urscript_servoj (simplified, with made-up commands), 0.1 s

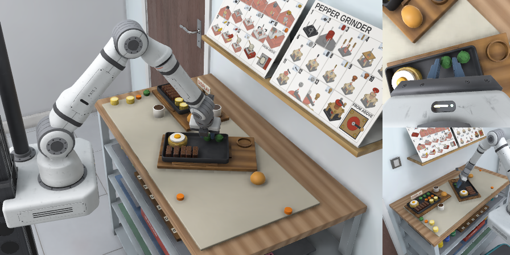R joints -4 36 110 59 30 -110, 613 139 911, 23 45 -86, 89 -45 0, 30. Torso joints 519. Base. Camera 181 -1333 1968, 20 81 -55, 97 -24 0
servoj([-0.0766, 0.6295, 1.9227, 1.0268, 0.5307, -1.9236])
rq_move(186)
set_torso([0.519])
set_base([0.000, 0.000, 0.0000])

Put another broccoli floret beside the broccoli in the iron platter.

servoj([-0.0769, 0.6414, 1.9218, 1.0431, 0.5249, -1.9425])
rq_move(151)
set_base([0.000, 0.000, 0.0005])
